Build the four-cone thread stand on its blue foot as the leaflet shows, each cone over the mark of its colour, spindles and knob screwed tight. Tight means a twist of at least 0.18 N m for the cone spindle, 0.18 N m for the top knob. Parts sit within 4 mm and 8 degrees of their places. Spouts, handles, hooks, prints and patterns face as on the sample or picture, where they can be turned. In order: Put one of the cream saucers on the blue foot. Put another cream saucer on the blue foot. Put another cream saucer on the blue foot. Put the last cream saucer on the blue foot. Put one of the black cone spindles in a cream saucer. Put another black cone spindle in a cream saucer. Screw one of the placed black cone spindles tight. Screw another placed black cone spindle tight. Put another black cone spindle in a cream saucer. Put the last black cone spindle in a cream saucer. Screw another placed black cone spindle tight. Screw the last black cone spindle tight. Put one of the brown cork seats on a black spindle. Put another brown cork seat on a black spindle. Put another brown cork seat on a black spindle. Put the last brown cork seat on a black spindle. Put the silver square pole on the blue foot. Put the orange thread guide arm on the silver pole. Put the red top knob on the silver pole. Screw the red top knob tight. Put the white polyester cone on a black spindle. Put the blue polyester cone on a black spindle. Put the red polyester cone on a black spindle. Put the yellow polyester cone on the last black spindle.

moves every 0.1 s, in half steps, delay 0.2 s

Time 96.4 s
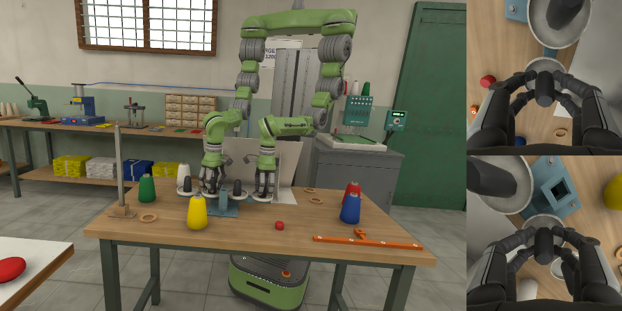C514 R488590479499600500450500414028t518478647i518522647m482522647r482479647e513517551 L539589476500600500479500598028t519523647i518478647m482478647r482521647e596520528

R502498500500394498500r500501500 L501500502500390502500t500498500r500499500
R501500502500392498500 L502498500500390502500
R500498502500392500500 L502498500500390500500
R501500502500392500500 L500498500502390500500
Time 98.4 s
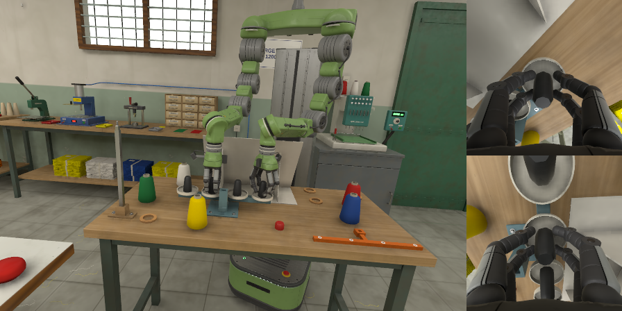C514 R488590478500600501488499599026t518479647i518521647m482521647r482479647e512513550 L539589476500600500581500441027t519521647i518479646m482479647r482521647e596524528

R501498502500394500500 L501500502502392500500
R501498502500392500500 L500498500502390500500
R501500502500392498500 L502498500502390500500
R500498500500394498500 L501498502500390500500
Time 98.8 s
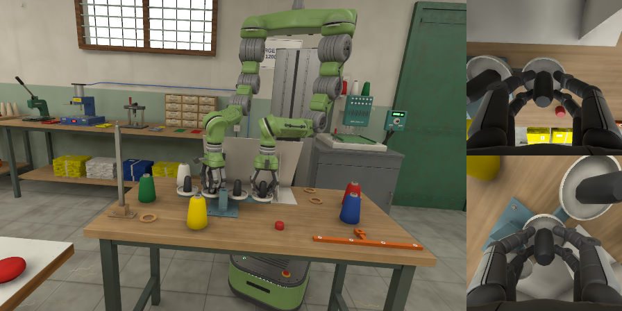C514 R488590478499600500429499571026t518479647i518521647m482521647r482479647e512512550 L539589476500600500600500505027t519521647i518479646m482479647r482521647e596524529

R500496500500400500500 L500498502500398500500
R501498502500436500500 L500500502500434500500
R501498502500474500500 L501498502500474502500
hold
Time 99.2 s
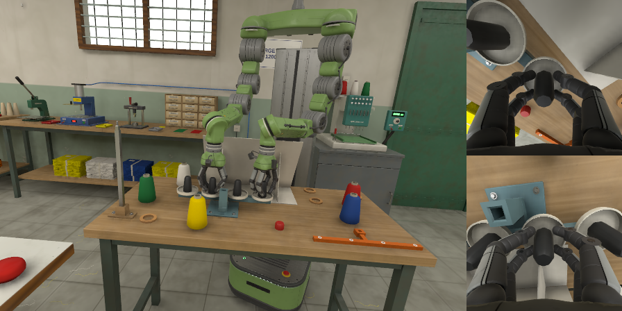C514 R488590478499600500400499504026t518479647i518521647m482521647r482479647e512511550 L538589476500600500569500573027t519521647i518479646m482479647r482521647e595525528

L502498500500500500500
hold
hold
Rt500503500i500497500m500497500r500503500 L501500502t500497500i500502500m500503500r500497500
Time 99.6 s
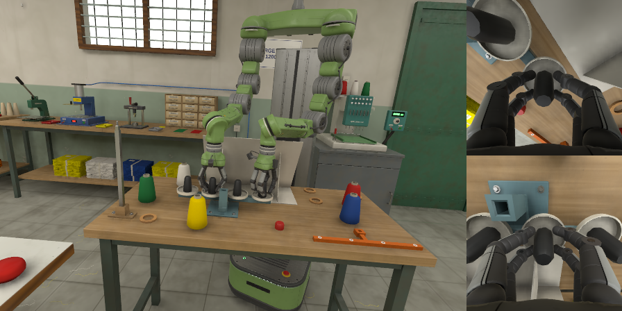C514 R488590478499600500400499502026t518479647i518521647m482521647r482479647e512511550 L539589476500600500567500574027t519521647i518479646m482479647r482521647e596525529

R502500500500502500500t500505500i500495500m500495500r500505500 L501500502500502500500t500495500i500505500m500506500r500495500
Rt500505500m500495500r500505500 Lt500495500r500495500
Rt500505500i500495500m500494500r500505500 L500500502t500495500i500505500m500506500r500495500
Rt500505500i500495500m500494500r500505500 L500500502500502500500t500495500i500505500m500506500r500495500
R501498502500508500500t500505500i500495500m500494500r500505500 L500500502500508500500t500499500i500505500m500506500r500495500
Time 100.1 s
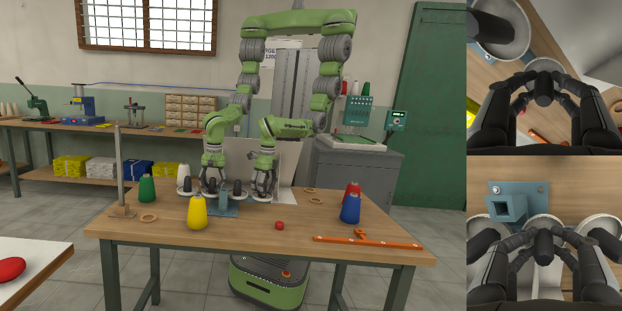C514 R488590478500600501400500503017t518484647i518517647m482517647r482483647e512511550 L539589476500600500568500574018t519517647i518482647m482484647r482517647e596525528

R501498502500544500500t500500499i500495500m500499500r500500499 L501500502500544500500i500500499m500501500r500495500
R501498502500582500500t500505498i500495498m500492497r500506498 L501500502498584500500t500497499i500502499m500503499r500498499
R500500502500602502500t500511495i500486493m500483492r500515493 L501500502498604500500t500490496i500511495m500511495r500489495
R502498500498608501500t500518492i500478489m500475487r500524489 L501498502500610500500t500485493i500521491m500521490r500481490
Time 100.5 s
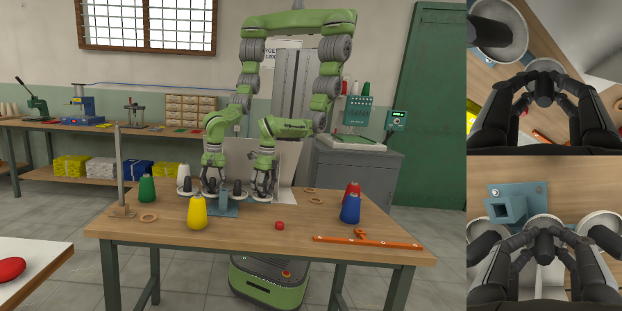C514 R488590478500600501403500522012t518485647i518514647m482515648r482485647e512511550 L538589476500600500581500558015t519515647i518484647m482487647r482513647e596524529

R502498500498608501500t500517492i500477488m500474487r500525488 L500498502500610500500t500483492i500526488m500526487r500476488
R502496500500606500500i500478489 L501498502500610500500
R502496500500606500500r500523489 L501496502498610500500i500523489
R502496500500608502500m500476488 L503496503498610500500m500523487
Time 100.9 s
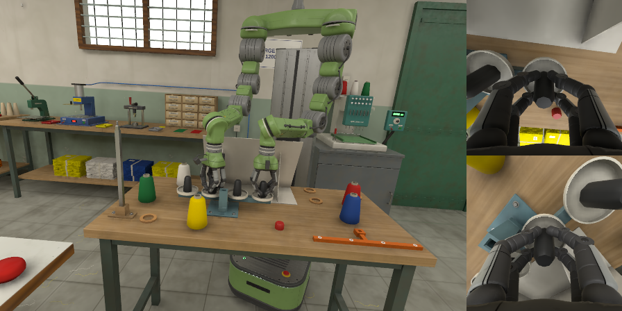C514 R488590478500600500444500583005t519490645i518511646m482512646r482488646e512513550 L538590476500600500599500485008t520511646i518487646m482490646r482511646e596524528

R502496500500608502500 L503496503498610500500
R500496500500608502500 L503496503500608500500
R500496500498608501500 L503496503500610500500
R500496500500608502500 L504496501498610500500
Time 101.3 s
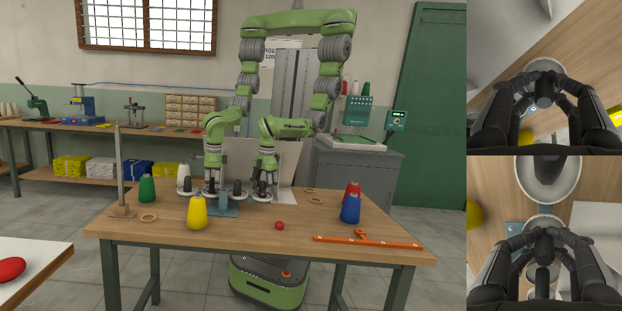C514 R488590478500600501517499599005t519490645i518511646m482512646r482488646e512514551 L538590476499600500560500420008t520511645i518487646m482490646r482511646e596524529

R500496500500606502500 L504496501498610500500
R500496500500606502500 L504496501498610500500
R500496500500608502500 L504496501498610500500
R500496500500608502500 L504496501498610500500
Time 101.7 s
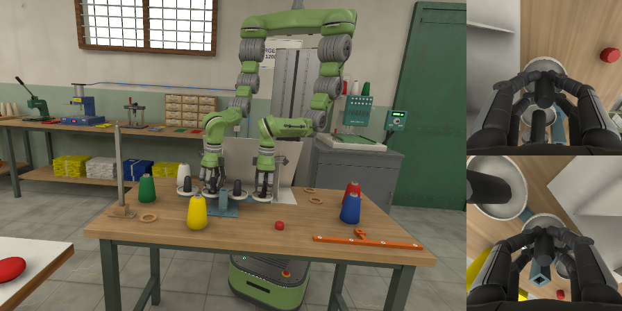C514 R488590478500600500580500560005t519490645i518511646m482512646r482488646e512515551 L538590476499600500486500401008t520511645i518487646m482491646r482511646e596523529

R500496500500608502500 L504496499498610500500
R500496500500606502500 L502496499498610500500
R500496500500606502500 L502496499498608500500
R500496500500608502500 L502496499498608500500
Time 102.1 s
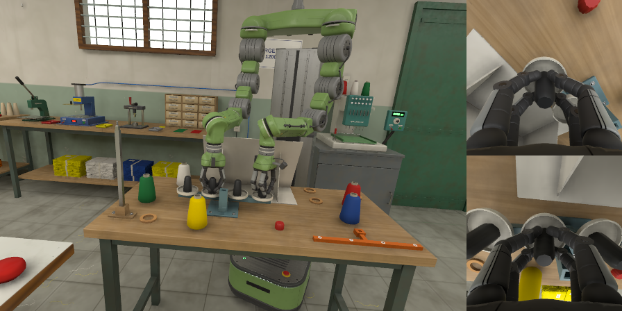C514 R488590478500600500599500487005t519490645i518511646m482512646r482488646e512516551 L538590477500600500420500440008t520511646i518487646m482491646r482511646e596522529

R500496500500608502500 L502496499500610500500
R500496500500606500500 L502496499500610500500
R500496500500606500500 L502496499498610501500
R500496500500608500500 L500496498498610501500
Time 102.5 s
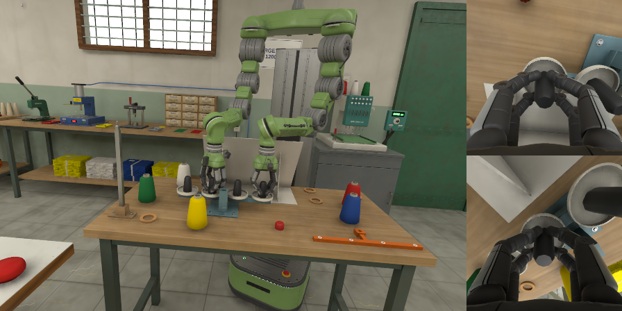C514 R488590478499600500570500429005t519490645i518511646m482512646r482488646e513517551 L538590477500600500400500503008t520511645i518487646m482491646r482511646e595521528

R500496500500608502500 L500496500498610501500
R500496502500608502500 L500496500500610500500
R500496502500606502500 L500496500500610500500e497500497
R500496502500600500500e499498498 L500496500500602500500
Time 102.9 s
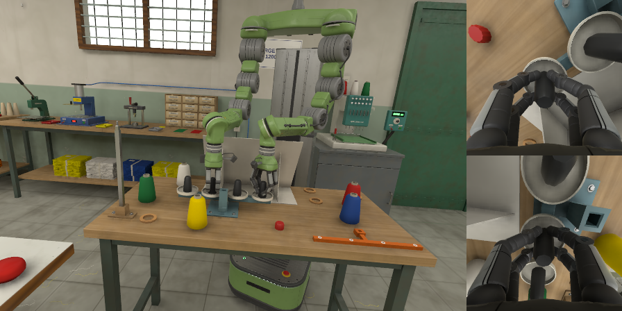C514 R488590478499600500492500400005t519490645i518511646m482512646r482487646e513517551 L539590476500600500438500579008t520511645i518487646m482491646r482511646e596520528

R500496502500566500500 L500496500498566501500
hold
L500496502
L500496502500500500500
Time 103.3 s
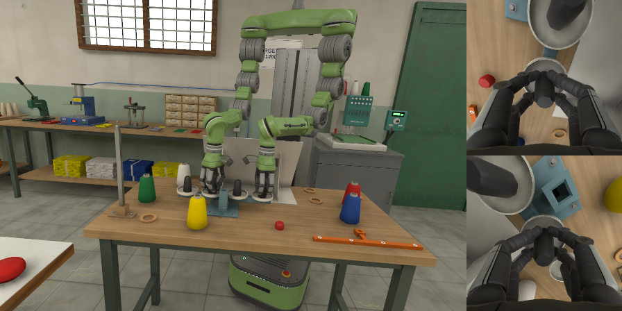C514 R488590478500600501439500421005t519490645i518511646m482512646r482487646e512517551 L539590476500600500492500600008t520511645i518487646m482491646r482511646e596520529

hold
hold
Ri500479489 Li500522489m500522488
Rt499508496i500486493m500484492r500516492 Lt499491496i500516493m500514493r500485493
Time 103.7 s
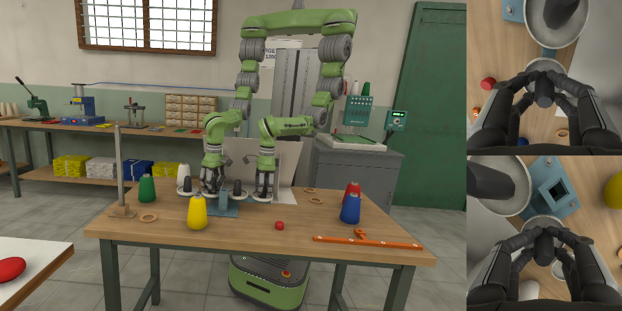C514 R488590478500600501439500421005t519490645i518511646m482512646r482487646e512517551 L539590476500600500492500600008t520511646i518487646m482491646r482511646e595520528

Rt499498500i500499499m500498498r500503498 L500496502500498502500t499502499i500502498m500500498r500499498
R501496502500498500500t499490501i500509501m500508500r500493500 Lt499509501i500493501m500489501r500509501
R501496502t499490501i500510501m500509500r500492500 L500496502500498500500t499510501i500492501m500488501r500511501
R501496502500492500500t499490501i500511501m500510501r500492501 L500496502500492500500t498509501i500491501m500487501r500511501
R501498502500456500500t500495501i500505501m500505501 L501500502500456500500t499504501i500495501m500493501
R501500502500418500500t500499500i500501500m500501500r500499500 L501500502500416500500t499500500i500499500m500498500r500502500
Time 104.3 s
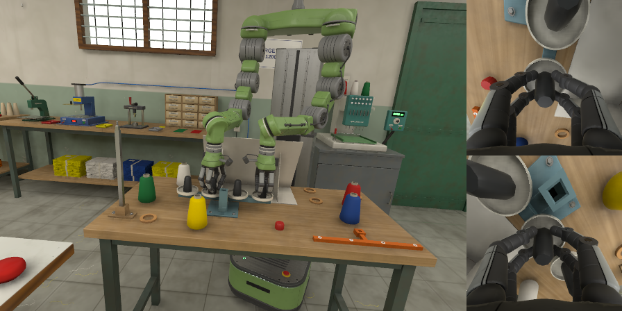C514 R488590478499600500440500420022t518480646i518519646m482519646r482481646e512517551 L538589476499600500491500600022t519520646i518481646m482482646r482519646e595519528

R501500502500398500500t500501500 L501500502502396500500t500499500m500501500r500499500
R501498502500394500500m500499500r500501500 L502498500502392500500
R501498502500392498500t500501500 L504500501500390500500
R502498500500392498500 L501498502500388500500m500501500
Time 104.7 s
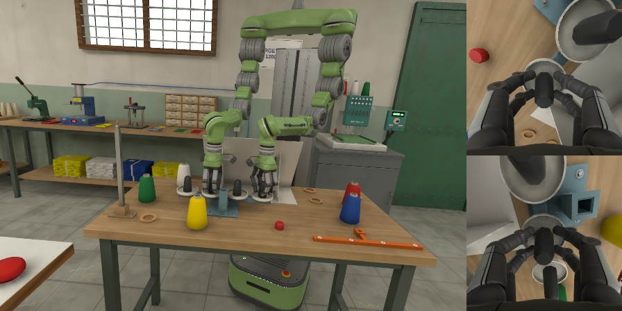C514 R488590478499600500492500400027t518478647i518521647m482521646r482479646e513517551 L538590476499600500438500579027t518522647i518479647m482478647r482522647e595520528

R501500502500394500500 L501498502500390500500
R501498502500394500500 L500498500500392500500
R501498502502392500500 L501500502500392500500
R502498500502392500500 L501498502500390500500
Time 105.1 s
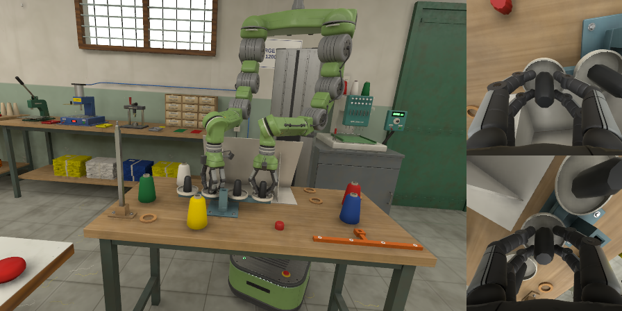C514 R488590478500600500563500423026t518479647i518521647m482521647r482479647e512517551 L538589476500600500401500512027t518522647i518479647m482479647r482521647e596521528

R502498500500392500500 L501498502502390500500
R500498502500394500500 L500498502502390500500
R500498502500392500500 L500498500500390500500
R501498502500394500500 L502500500500390500500
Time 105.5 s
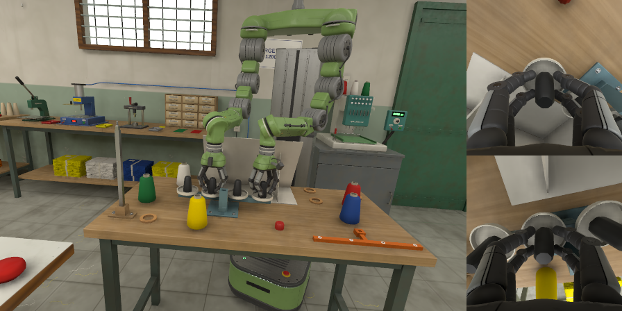C514 R488590478499600500600501498026t518479647i518521647m482521647r482479647e512516551 L538589476500600500427500431027t518522647i518479647m482479647r482521647e595522528

R501498502500394498500 L501500502500390500500
R501498502500392500500 L501500502500390500500
R500498500500392500500 L500498502500390500500
R502500500500394500500 L501498502502392500500
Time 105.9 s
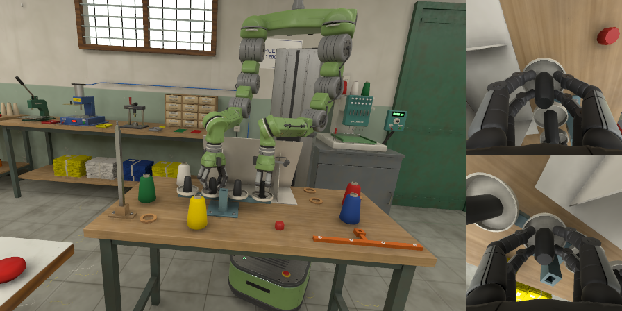C514 R488590478500600500580500560026t518479647i518521647m482521647r482479647e512515551 L538590476500600500487500401027t518522647i518479647m482479647r482521647e596523528

R502498500500394500500 L502498500500392502500
R501498502500392500500 L502498500500390500500
R501498502500392500500 L501500502500390500500
R501500502500392500500 L500498502502390500500
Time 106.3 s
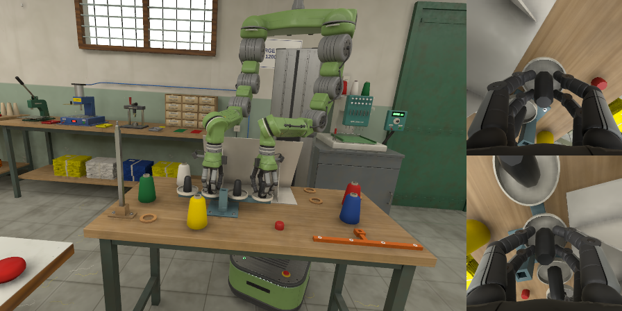C514 R488590478500600500507500600026t518479647i518521647m482521647r482479647e512514551 L538590476500600500568500426027t518522647i518479647m482479647r482521647e596523529

R500498502500394500500 L501498502502390500500
R500498502500394500500e498486493 L500498500500390500500
R501498502500394500500 L502500500500392500500e500504500
R501498502500392500500 L502500500500392502500
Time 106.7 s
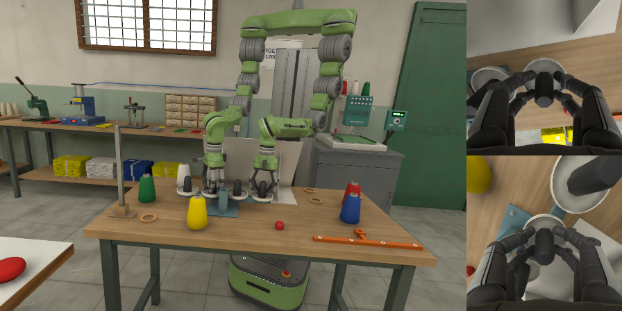C514 R488590478500600500444500583026t518479647i518521647m482521647r482479647e512513551 L538589476500600500599500486027t518522647i518479647m482479647r482521647e595524528

R501500502502392500500 L501498502500390502500
R502496500500400500500 L501496502500398500500
R502498500500434500500 L501498502500434500500
L500498500500472500500
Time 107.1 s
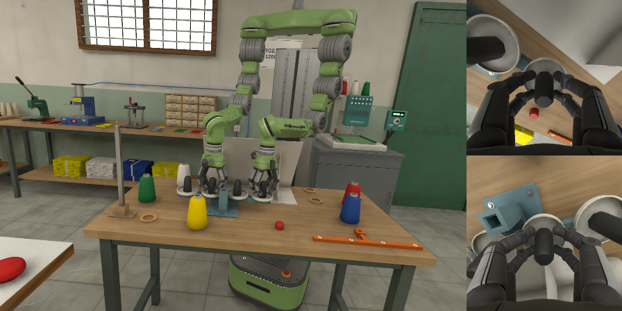C514 R488590478499600500401499513026t518479647i518521647m482521647r482479647e512511550 L538589476500600500576501565027t518522647i518479647m482479647r482521647e596525529

hold
hold
Rt500503500i500497500m500497500r500503500 L501500502500502500500t500497500i500503500m500503500r500497500
Rt500505500i500495500m500495500r500505500 Lt500495500i500505500m500505500r500495500
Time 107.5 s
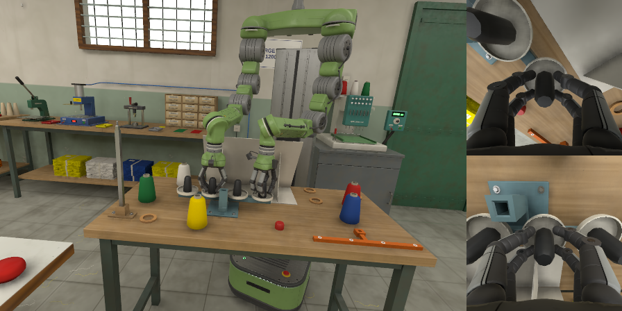C514 R488590478499600500400499502026t518479647i518521647m482521647r482479647e512511550 L538589476500600500567500574027t518522647i518479647m482479647r482521647e595525529

R501498502500502500500t500505500i500495500m500495500r500505500 L501500502500502500500t500495500m500505500r500495500
Rt500505500i500495500m500495500r500505500 Lt500495500i500505500m500505500r500495500
Rt500505500i500495500m500495500r500505500 L501498502500502500500t500495500i500505500m500505500r500495500
R500498500500508500500t500505500i500495500m500495500r500506500 L502498500500510500500t500495500i500505500m500505500r500495500
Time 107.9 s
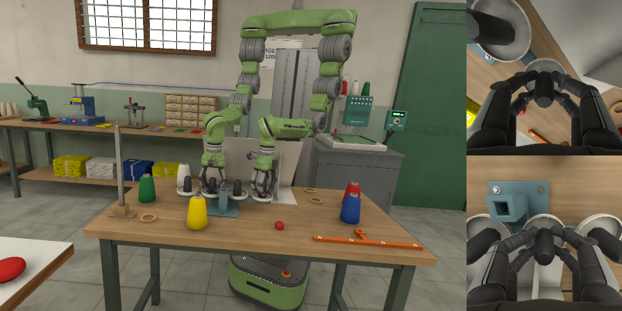C514 R488590478499600500400499503016t518484647i518516647m482516647r482483647e512511550 L538590476500600500568500574017t518516647i518484647m482484647r482516647e596525529

R500498500500544500500t500500499i500498500m500499500r500501500 L502498500500544500500t500500499i500501500m500501500r500495500
R500498502500582500500t500506497i500491496m500490496r500510496 L502498500500582500500t500498499i500502499m500503499r500498499
R501498502500602500500t500512495i500484493m500482492r500517492 L501500502500604500500t500492496i500512495m500511495r500490495
R502498500498606501500t500515494i500481491m500479490r500521490 L500500502500610500500t500485494i500521490m500520491r500482491
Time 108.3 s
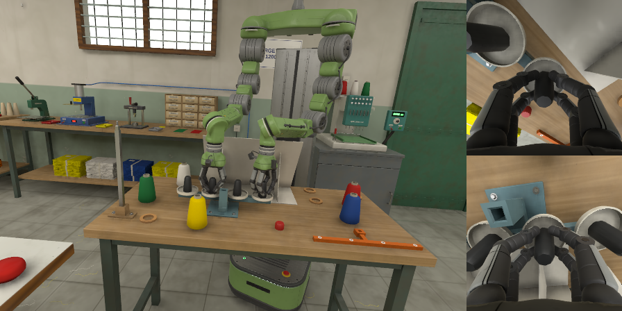C514 R488590478500600501405500532011t518486646i518513647m482514647r482485647e512512550 L538589476500600500586500550014t518515647i518484647m482486647r482513647e596524528

R502498500498608501500t500515493i500480490m500479489r500522489 L501498502498610500500t500482492i500527487m500525487r500476488
R500496502500608502500t500515493i500478489m500477488r500523488 L501498502498610500500i500525488m500522489r500478489
R500496502500608500500 L501498502500610500500t499485493m500522489
R500496500500606502500 L501496502500610500500
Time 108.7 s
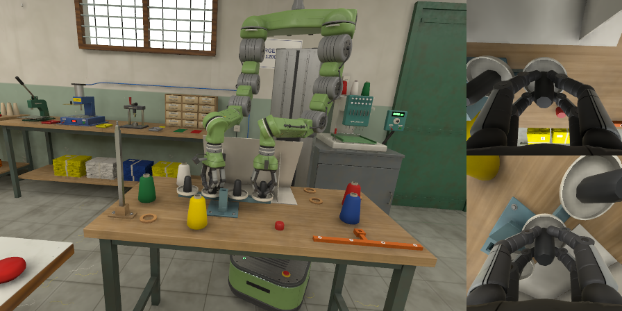C514 R488590478500600500453500588006t519489646i518512646m482512646r482488646e512513551 L538590476500600500597500476008t519511645i518487646m482489646r482510645e596524529

R500496500500606502500i500478489 L501496502498610500500
R500496500500608502500 L501496502498610500500
R500496500498608501500 L503496503498610500500
R500496500498608501500 L504496501500610500500
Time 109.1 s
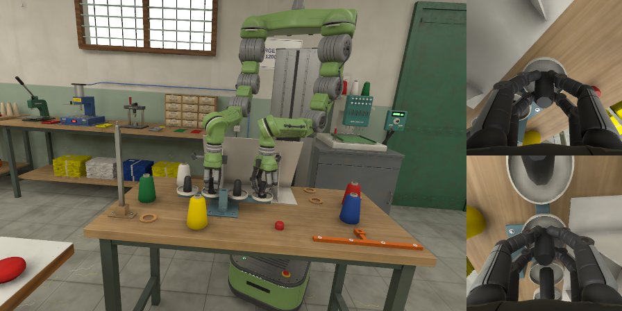C514 R488590478500600501517499599005t520491645i518512646m482512646r482488646e512514551 L538590476500600500560500420007t519511646i518487646m482489646r482510645e596523528

R500496500500608502500 L504496501500610500500
R500496500500606502500 L504496501498608500500
R500496500500606502500 L504496501498610501500
R500496500500608502500 L504496501498610501500
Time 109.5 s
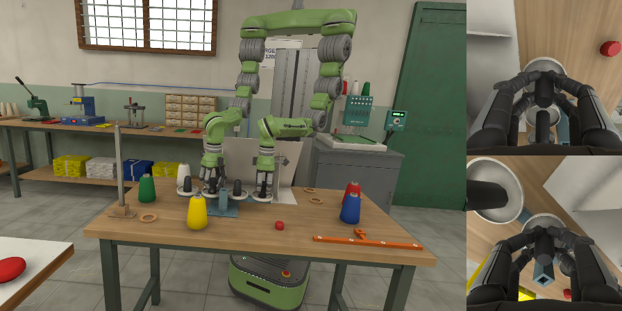C514 R488590478500600501581500559005t520491645i518512646m482512646r482488646e512515551 L538590476500600500486500401007t519511646i518487646m482489646r482511645e595523528

R500496500500608502500 L502496500498610500500
R500496500500608502500 L502496500498610500500
R500496500500606502500 L502496500498610500500
R500496500498606501500e499498496 L502496499500610500500e499504498
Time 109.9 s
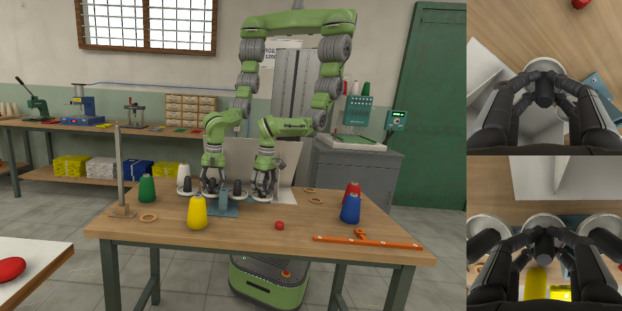C514 R488590478500600501599500487005t520491645i518512646m482512646r482488646e512516551 L538590476500600500421500439007t519511646i518487646m482490646r482511645e596522529

R500496500498608501500 L502496499500610500500
R500494500500608500500 L502496499498608501500
R500494500500608500500 L502496500498610501500
R500494500500608502500 L502496500498612500500
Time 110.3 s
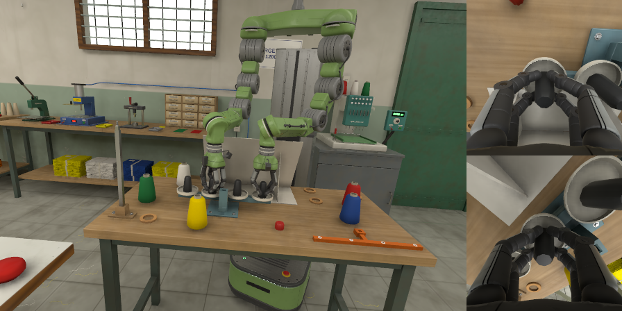C514 R488590478500600500556500417005t520491645i518512646m482512646r482488646e512516551 L538590476500600500402500522007t519511646i518487646m482490646r482511645e596522529

R500494500500608502500 L500496500500610500500i501524487m501521489r501479489
R500494502500606502500 L500496500500608500500i501524487m501521489r501479489
R500494502500606502500 L500496500500610502500i501525487m501521489r501479489
R500494502500600502500 L500496500498604501500t498485493i501524487m501521489r501479489
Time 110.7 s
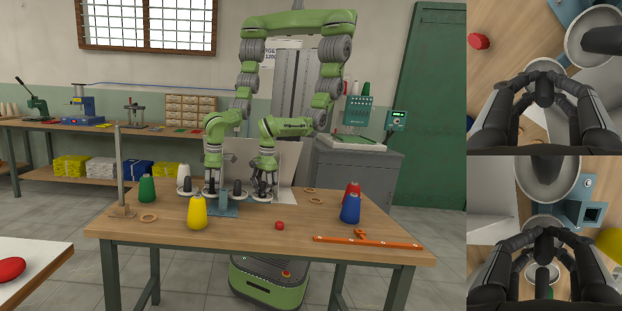C514 R488590478500600501483501402004t520491645i518512646m482512646r482488646e512517551 L538590476500600500446500584007t520511646i518487646m482490646r482511645e595521528

R501494502498566500500 L500496500498568501500i501525487m501521489r501479489
Li501524487m501521489r501479489
R502494500500504500500 L500496500500504500500i502524487m502521489r502479489
Li502524487m502521489r502479489
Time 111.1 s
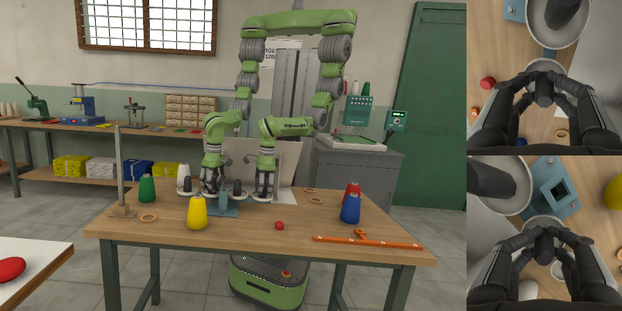C514 R488590478500600500439500421004t520491645i518512646m482512646r482488646e513518551 L538590476500600500493500600007t519511646i518488646m482490646r482511645e596521529

Li502525487m502521489r502479489
Li502524487m502521489r502479489
Li502524487m502521489r502479489
Li502524487m502521489r502479489
R502490500 Li502525487m502521489r502479490
Li502525487m502521489r502479490
Li502525487m502521489r502479490
Li502524487m502521489r502479489
Li502525487m502521489r502479489
R501498502 Li502525487m502521489r502479490
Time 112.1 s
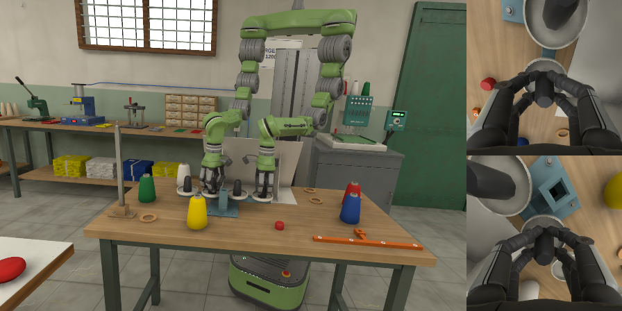C514 R488590478500600500439500421004t520491645i518511646m482512646r482487646e513517551 L538590476500600500493500600007t519511646i518488646m482490646r482511645e596521528

Li502525487m502521489r502479490
Li502525487m502521489r502479490
Li502525487m502521489r502479490
R501496502t499512494i500479489m500479489r500522489 Lt499489495i502518492m502515493r502485493
R502494500t499506496i500487493m500486493r500515493 Lt500497499i501505498m501504498r501495498
R502490500t499495500i500500499m500500499r500501499 Lt500501500i500499500m500499500r500501500
Rt499489502i500509501m500509501r500492501 L500496502500498500500t500501500i500499500m500498500r500501500
R502490500500498500500t499489502i500510501m500510501r500491501 Lt500502500i500498500m500498500r500501500
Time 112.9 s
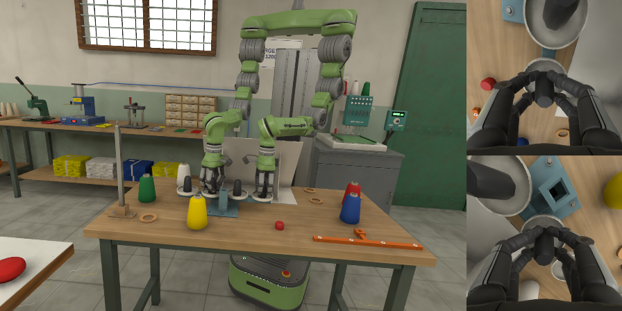C514 R488590478500600500439500421005t520490645i518512646m482512646r482487646e512517551 L538590476500600500493500600009t520512646i518487646m482489646r482512646e595521528

Rt499490501i500510501m500510501r500492500 Lt500502500i500498500m500498500r500502500
R503500505500488500500t499496500i500504500m500504500 L501498502500488502500t499506500i500494500m500493500r500507500
R501502504500452500500t499500500r500499500 L501498502500450500500t499508500i500493500m500491500r500509500
R501500502500416500500i500499500m500499500r500501500 L501500502500412500500t499506500i500495500m500491500r500509500
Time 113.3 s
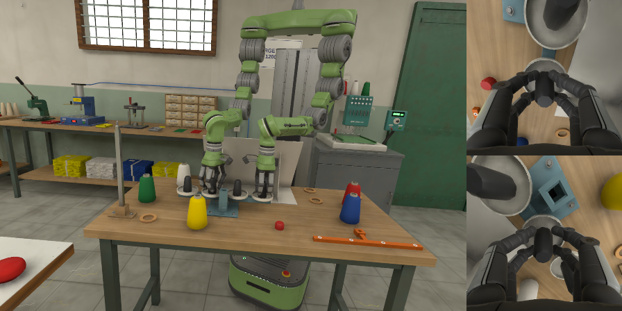C514 R488589478500600500440500420025t519479647i518521647m482521647r482479647e512517551 L538590476500600500492500600014t520514646i518485646m482487646r482513646e595520528

R501500502500398500500 L500500502500394500500t499502500i500498500m500496500r500504500
R501500502500394500500 L501500502500392500500
R501500502502392500500 L501498502500390500500m500501500r500499500
R501498502502392500500 L501498502500390500500
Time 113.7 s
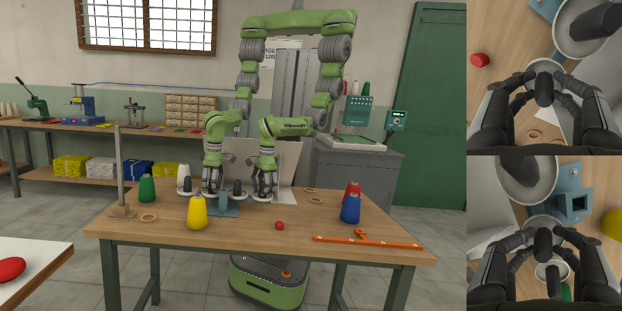C514 R488589478500600500485500401026t518479647i518521647m482522647r482478647e513517551 L538590476500600500444500583026t519521646i518479647m482478646r482522646e596521528

R501498502500392500500 L501498502502390500500
R500498502500394498500 L502498500502390500500
R500498502500394498500 L502500500500390500500
R500498500500394500500 L500498500500390500500
